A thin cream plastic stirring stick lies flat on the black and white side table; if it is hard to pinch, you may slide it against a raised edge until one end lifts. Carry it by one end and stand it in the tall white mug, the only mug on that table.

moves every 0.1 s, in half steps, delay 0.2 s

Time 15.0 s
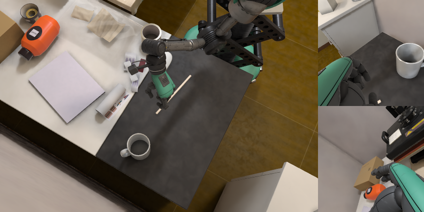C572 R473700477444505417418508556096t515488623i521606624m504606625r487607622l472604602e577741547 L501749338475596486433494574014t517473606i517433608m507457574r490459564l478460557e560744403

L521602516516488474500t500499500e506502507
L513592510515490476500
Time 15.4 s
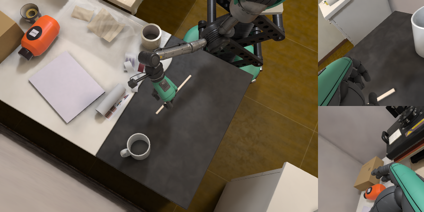C572 R473700477444505417418508556096t515488623i521606624m504606625r487607622l472604602e577741547 L507770343494600496426498568012t517473606i517434608m507457574r490459566l478460559e562745405

L500524500504498495500
hold
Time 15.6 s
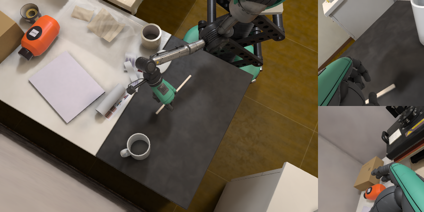C572 R473700477444505417418508556096t515488623i521606624m504606625r487607622l472604602e577741547 L507775343499600499425500566012t517472606i517434608m507457574r490459566l479461560e561745405

L500498500500500500500
L500498500
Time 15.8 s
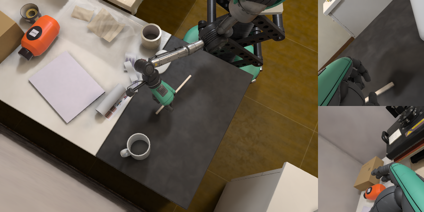C572 R473700477444505417418508556096t515488623i521606624m504606625r487607622l472604602e577741547 L508777343500600500425500566012t517472606i517434608m507457574r490459566l479461560e561745405

L500502500
L500514500
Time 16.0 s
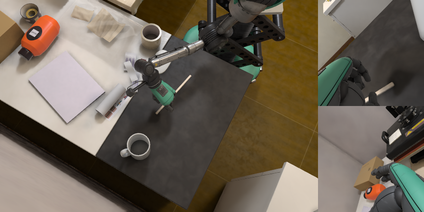C572 R473700477444505417418508556096t515488623i521606624m504606625r487607622l472604602e577741547 L508776343500600500425500566012t517472606i517434608m507457574r490459566l479461560e561745405

L502526501
L502534501
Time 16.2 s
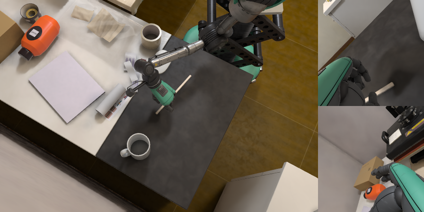C572 R473700477444505417418508556096t515488623i521606624m504606625r487607622l472604602e577741547 L507777343500600500425500566012t517472606i517434608m507457574r490459566l479461560e561745405

L500536500
L500532500
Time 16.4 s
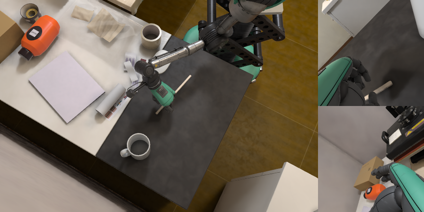C572 R473700477444505417418508556096t515488623i521606624m504606625r487607622l472604602e577741547 L508781344500600500425500566012t517472606i517434608m507457574r490459566l479461560e561745406

L500526500
L500520500
